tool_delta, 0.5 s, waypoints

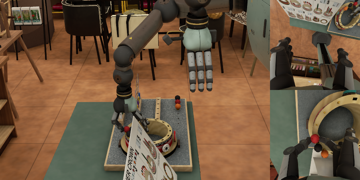R -74 825 1299, 0 100 0, 99 0 13, 17, tips 0 -18 144, 23 88 140, 0 17 146, -23 78 145. L 155 469 1011, 0 100 0, -5 0 100, 126, tips 0 76 145, 23 -74 147, 0 -74 147, -23 -74 147. Base. Camera 1727, -2 45 89, 100 5 0

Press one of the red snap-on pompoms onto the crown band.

R500501497500500500485t500522490i500501500m500465482r500499500 L500500499500500500500 B500500500
